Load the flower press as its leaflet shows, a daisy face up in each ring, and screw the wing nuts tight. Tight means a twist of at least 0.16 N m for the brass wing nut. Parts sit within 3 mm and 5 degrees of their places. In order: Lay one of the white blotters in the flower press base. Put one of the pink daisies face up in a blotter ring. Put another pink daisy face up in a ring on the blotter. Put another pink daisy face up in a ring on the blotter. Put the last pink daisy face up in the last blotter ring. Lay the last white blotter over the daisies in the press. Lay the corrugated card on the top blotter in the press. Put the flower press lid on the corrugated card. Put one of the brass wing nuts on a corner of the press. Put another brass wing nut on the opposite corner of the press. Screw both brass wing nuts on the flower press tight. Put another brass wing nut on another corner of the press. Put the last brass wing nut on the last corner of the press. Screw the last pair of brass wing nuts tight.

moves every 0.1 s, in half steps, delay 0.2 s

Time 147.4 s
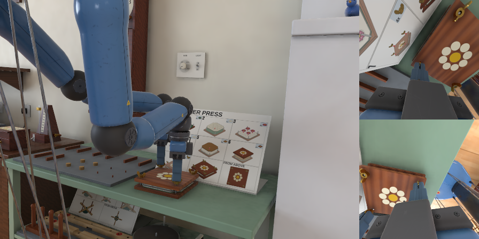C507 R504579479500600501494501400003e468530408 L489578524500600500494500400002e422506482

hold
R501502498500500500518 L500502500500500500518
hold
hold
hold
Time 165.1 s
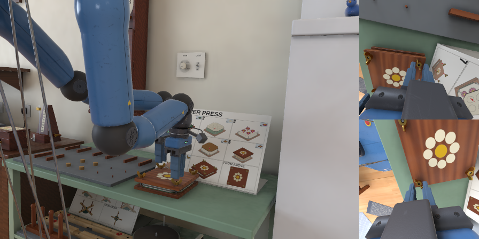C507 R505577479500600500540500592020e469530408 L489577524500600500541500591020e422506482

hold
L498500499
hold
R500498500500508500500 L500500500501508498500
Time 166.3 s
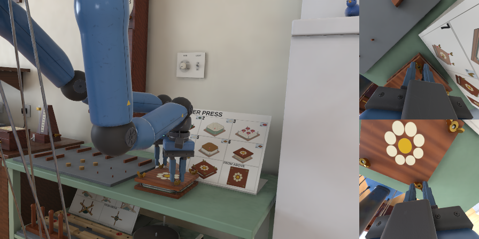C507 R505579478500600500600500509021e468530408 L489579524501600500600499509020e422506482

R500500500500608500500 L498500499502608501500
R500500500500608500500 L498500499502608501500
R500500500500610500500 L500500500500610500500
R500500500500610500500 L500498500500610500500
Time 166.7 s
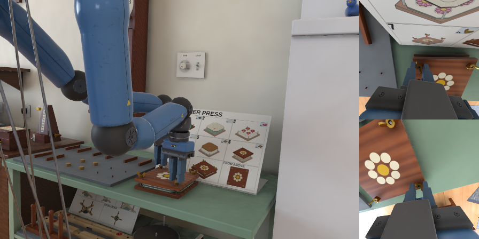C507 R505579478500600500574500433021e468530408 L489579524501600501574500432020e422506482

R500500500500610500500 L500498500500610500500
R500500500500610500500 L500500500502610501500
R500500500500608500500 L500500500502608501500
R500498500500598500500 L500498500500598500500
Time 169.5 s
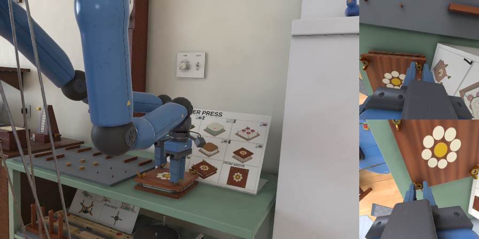C507 R505579478500600500560500580021e468530408 L489579524500600500560500580020e422506482

R500500500500608500500 L500500500500610500500
R500500500500610500500 L500500500500608500500
R500500500500610500500 L498500499502608501500
R500500500500608500500 L498500499500610500500
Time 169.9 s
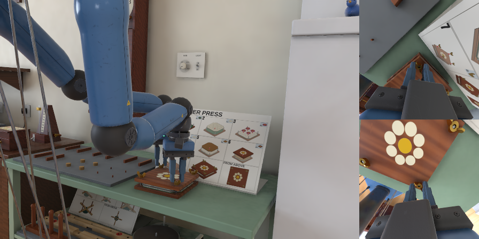C507 R505579478500600500600500509021e468530408 L489579524500600500600500509020e422506483

R500500500500608500500 L498500499500610500500
R500500500500610500500 L500500500500610500500
R500500500500610500500 L500500500502610501500
R500500500500610500500 L500500500502608501500
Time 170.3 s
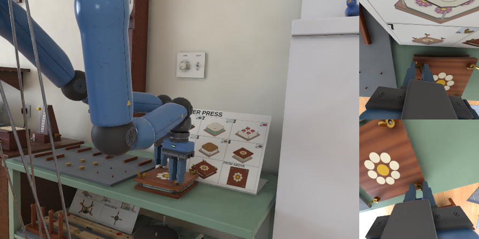C507 R505579478500600500574500432021e468530408 L489579524501600500573500432020e422506482

R500500500500610500500 L500500500500608500500
R500500500500610500500 L500500500500610500500
R500500500500608500500 L500500500500610500500
R500500500501600498500 L500500500500602500500
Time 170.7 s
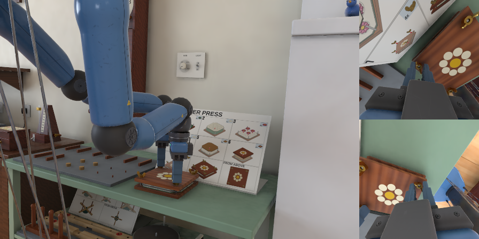C507 R504579478500600500499499400021e468530408 L489580524501600500499500400020e422506482

R501500498501564498500 L500500500500562500500
L500500500502520501500
hold
L500500500500500500500
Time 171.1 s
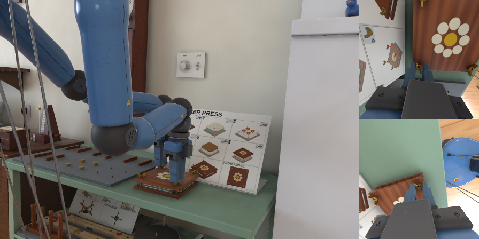C507 R505579478500600500443500418020e468530408 L489580524501600500443500418020e422506483

hold
R500498500500498500500 L500496500500498500500
R500486500500484500500 L500486500500484500500
R500476500500464500500 L500476500500464500500
R500482500500434500500 L498482499500434500500
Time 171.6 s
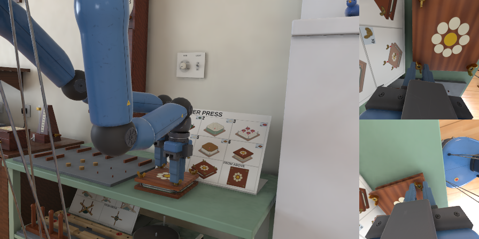C507 R505579478500600500445500416020e468530408 L489579524500600500445500416020e422506482

R500494500500410500500 L498494499500410500500
R500500500500400500500 L500500500500398500500
R500500500500396500500 L500500500500396500500
R500500500498394499500 L500498500500396500500
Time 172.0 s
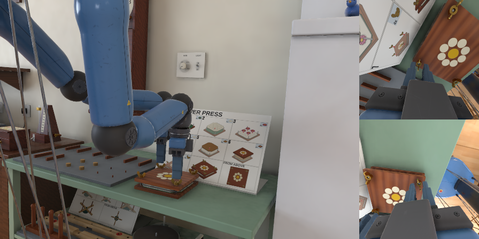C507 R505576478500600500497500400020e469530408 L489576524500600500497500400020e421507482

R498500499498396499500 L500498500500396500500
R498500499500396500500 L500498500500396500500
R500500500499396502500 L500500500501396498500
R500498500500396500500 L500500500501396498500
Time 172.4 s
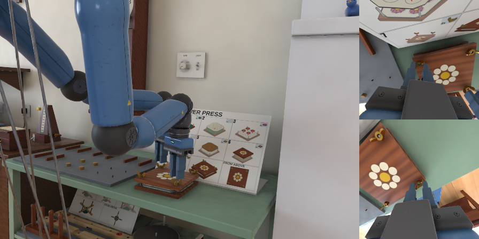C507 R505576478500600500570500429020e469530408 L489576524500600500570500428020e421506482

R500498500500396500500 L500500500498396499500
R500500500500396500500 L500500500498396499500
R500500500500396500500 L500500500500396500500
R500500500500396500500 L498500499500396500500
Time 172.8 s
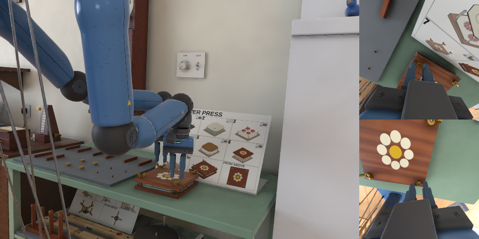C507 R505576478500600500600500500020e469530408 L489576524500600500600500500020e421507482

R500500500500396500500 L500498500500396500500
R500500500500396500500 L500498500500396500500
R500500500500404500500 L500500500500404500500
R498510499500440500500 L498512499500440500500
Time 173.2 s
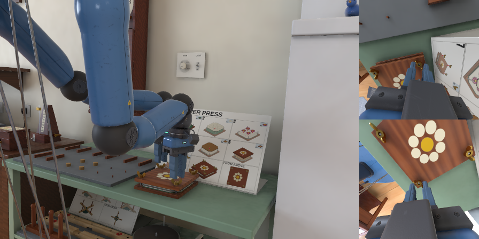C507 R505576478500600500570500572020e469530408 L489576524500600500570500572020e421507482

R498520499500478500500 L500520500500478500500
R500516500 L500514500
hold
hold
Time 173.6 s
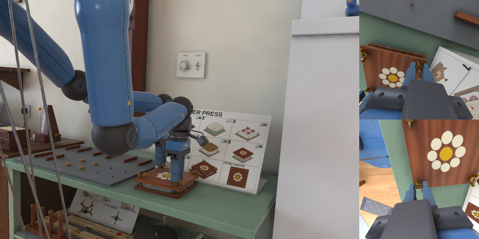C507 R505579478500600500538501592020e469530408 L489579524500600500539500592020e422506482

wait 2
R498500499500542500494 L500502500500542500494
R500500500500582500500 L500502500500582500500
R500500500500594500500 L500500500500594500500
R500500500500596500500 L500500500500596500500
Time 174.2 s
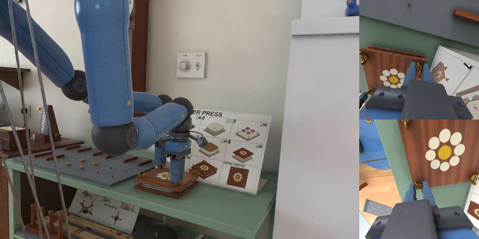C507 R505579478500600500550500586020e469530408 L489579524500600500551500586020e422506482

R500500500500596500495 L500500500500596500500
R500500500500596500500 L500500500500596500495
R500500500500596500497 L498500499500596500500
R500500500500596500500 L498500499500596500497
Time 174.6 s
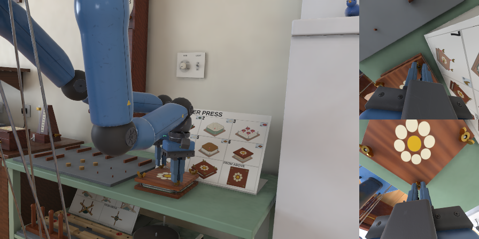C507 R505579478500600500595500531010e468530408 L489579524500600500595500531014e422506482

R500500500500596500497 L498500499500596500500
R500500500500598500500 L500500500502596501497
R500500500500598500500 L500500500502596501500
R500500500500596500504 L500500500500598500500
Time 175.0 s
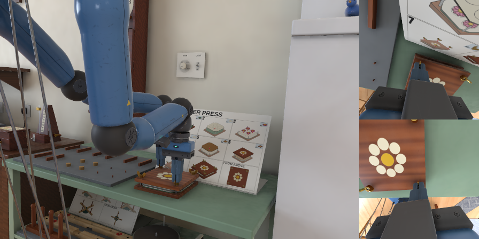C507 R505579479500600500591500459003e468530408 L489580524501600500591499459003e422506482

R500500500500596500500 L500500500500598500504
R500500500500596500500 L500500500500596500500
R500500500500596500500 L500500500502596501500
R500500500500594500500 L500500500502594501500
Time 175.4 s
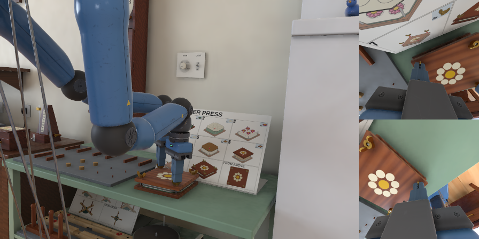C507 R505579479500600500539500408003e468530408 L489580524501600500539500408002e422506482

R500500500500582500500 L500500500500582500500
R500500500500568500500 L500500500500568500500
R500500500500554500500 L498500499500554500500
R501500498500542500500 L498500499500542500500
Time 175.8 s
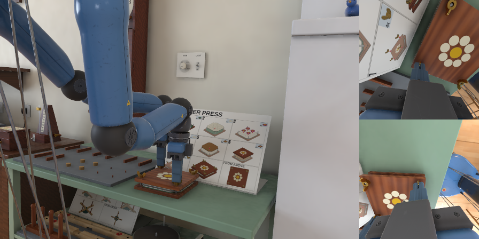C507 R505579479500600500472500404003e468530408 L489580524501600500472500404003e422506482

R501500498500524500500 L498500499499524502500
R501500498500510500504 L498500499499510502504
hold
hold
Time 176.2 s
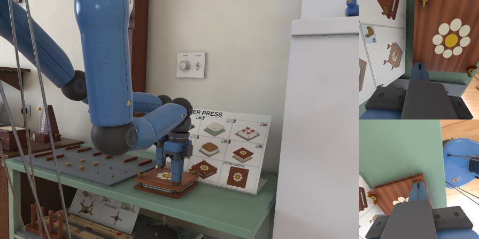C507 R504579478500600500446500416004e468530408 L489580524501600500445501416004e422506483

L496500499502502501500
hold
hold
hold
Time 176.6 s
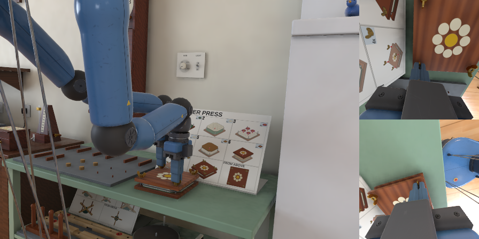C507 R504579478500600500445500416004e468530408 L489580524501600501445501417004e422506482

L496500499499502502500
hold
hold
R500500500500500500500 L500500500500500500500
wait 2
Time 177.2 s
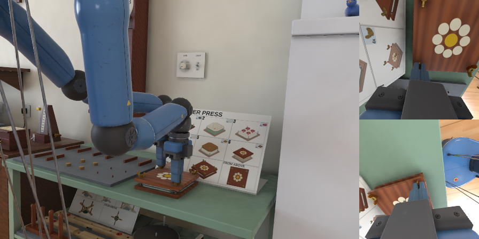C507 R504579478500600500445500417005e468530408 L489580524501600500445501417004e422506482

hold
R500500500500500500500 L500500500500500500500
hold
hold
hold
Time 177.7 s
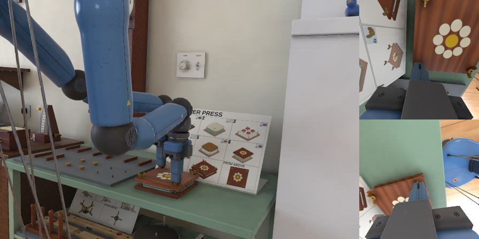C507 R504579478500600500446500416004e468530408 L490580524501600500446501416004e422506483

R500500500500502500516 L500500500500502500516
hold
hold
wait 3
R500496500 L498496499
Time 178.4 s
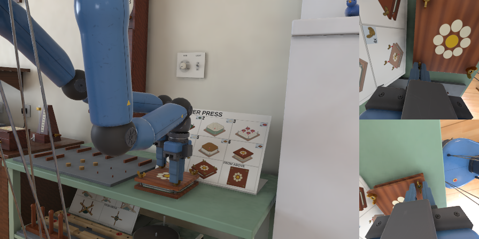C507 R504580478500600500446500416020e468530408 L490580524501600500446501416014e422506483

R503488500500498500500 L497488498500498500500
R503480500500494500500 L491476496499492502500
R500470500500484500500 L480458490499484502500
R500464500500474500500 L468444483500476500500
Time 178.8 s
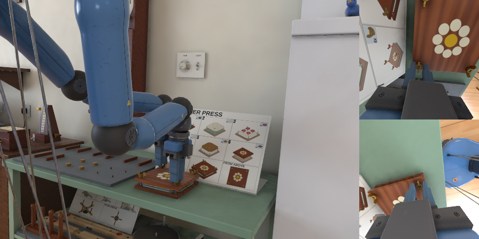C507 R504578478500600500446500416020e468530408 L489579524501600500446501416020e422506482

R500468500500472500500 L455442473500472500500
R500474500500474500500 L448446469500474500500
R500482500500480500500 L458460476500480500500
R500490500500488500500 L474474485499486502500
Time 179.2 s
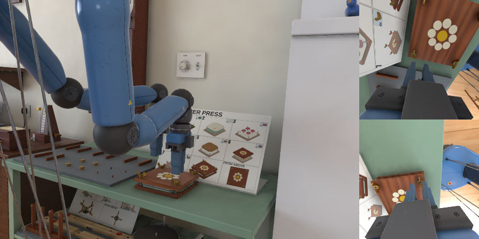C507 R505572478500600500461500408020e469530409 L483568520501600500461501408020e414513478

R500496500
L498498499
hold
hold
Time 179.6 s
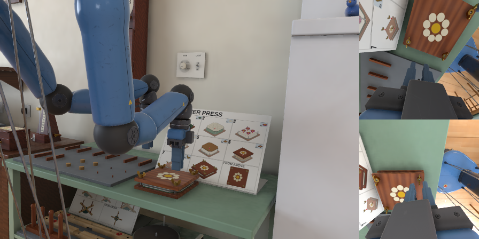C507 R505569478500600500471500404020e469530410 L476561517501600500471500404020e409517475

hold
hold
hold
hold
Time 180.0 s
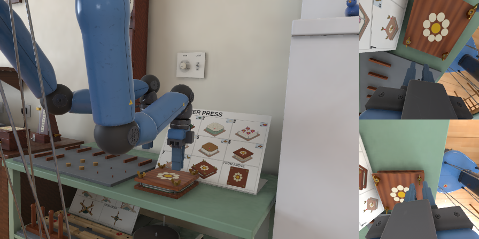C507 R505569478500600500471500404020e469530410 L476562517500600500471500404020e409517475

hold
hold
hold
hold
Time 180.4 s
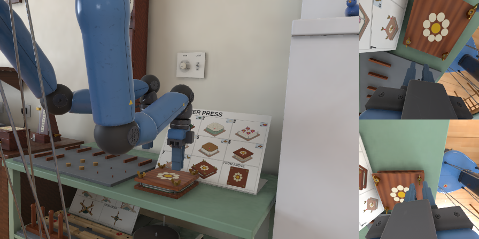C507 R505569478500600500471500404020e469530410 L476562517500600500471500404020e409517475

hold
hold
hold
hold
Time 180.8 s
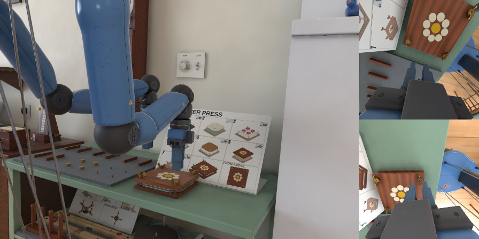C507 R505569478500600500471500404020e469530410 L476562517500600500471500404020e409517475

done
